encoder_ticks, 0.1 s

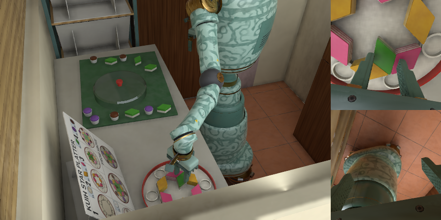R joints 32 44 -70 118 71 -103 101, 293 -175 -7, 0 1 -100, 0 -100 -1, 110. L joints -37 33 96 52 74 -108 15, -168 722 45, 0 0 -100, 98 -22 0, 38. Torso joints 378. Base. Camera -528 1360 1034, 41 -61 -67, -83 -56 0
2410,2544,1247,3396,2859,876,3195,110,1622,2428,3138,2635,2889,814,2222,38,378,0,0,2048

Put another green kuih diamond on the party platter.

2411,2544,1247,3395,2859,877,3194,110,1639,2380,3126,2775,2933,719,2318,38,378,0,0,2048
